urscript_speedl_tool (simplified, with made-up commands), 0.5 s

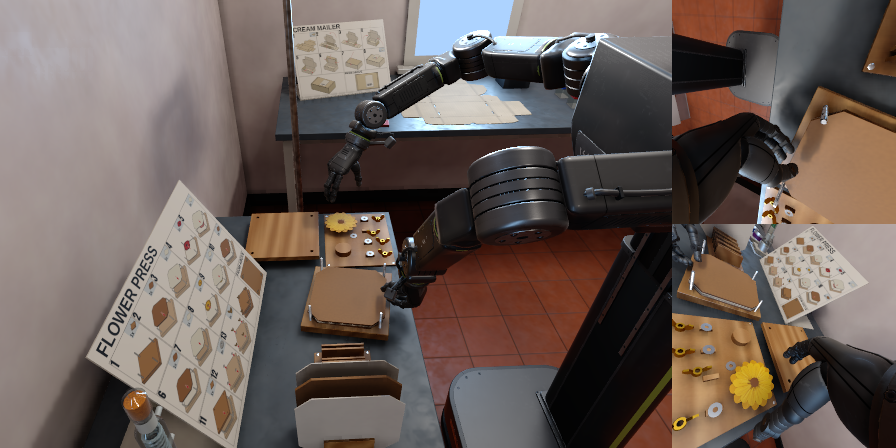R 21 629 957, 0 100 0, -74 0 -67, 81, tips 12 -11 103, 20 89 104, 5 90 105, -8 34 55, -18 33 50. L 110 690 653, -56 58 59, -66 -74 10, 11, tips 13 -28 104, 20 -51 105, 5 -51 105, -8 -34 55, -18 -33 50. Base. Camera 736, 0 61 79, 100 0 0

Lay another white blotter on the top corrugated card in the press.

right: speedl(in_tool([0.000, 0.000, 0.000, 0.00, 0.00, 0.00]), a=5)
right: rq_move(0)
right: set_thumb([0.000, 0.000, 0.000])
right: set_index([0.000, 0.000, 0.000])
right: set_middle([0.000, 0.000, 0.000])
right: set_ring([0.000, 0.000, 0.000])
right: set_little([0.000, 0.000, 0.000])
left: speedl(in_tool([-0.022, 0.085, -0.078, -0.06, 0.14, -0.34]), a=5)
left: rq_move(219)
left: set_thumb([0.000, 0.000, 0.000])
left: set_index([0.000, 0.000, 0.000])
left: set_middle([0.000, 0.000, 0.000])
left: set_ring([0.000, 0.000, 0.000])
left: set_little([0.000, 0.000, 0.000])
set_base([0.000, 0.000, 0.000])
